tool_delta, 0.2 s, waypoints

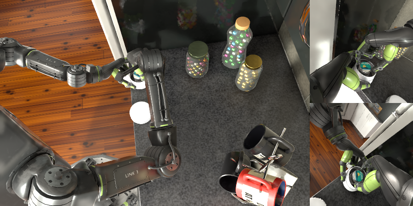R -146 887 566, -1 100 2, -49 -2 87, 28, tips 15 16 124, 16 75 125, 7 44 71, -10 41 62, -22 40 55. L -156 919 562, 79 53 -30, -39 8 -92, 91, tips 16 -8 125, 25 -134 107, 6 -95 125, -10 -41 58, -21 -40 53. Camera 942, -9 90 44, 100 9 0

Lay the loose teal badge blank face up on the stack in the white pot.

R500500502500500500518t500489500i499515500m500500503r500500502l500500501 L500500500500500500486t498484499i500500500m501516499r500500500l500500500
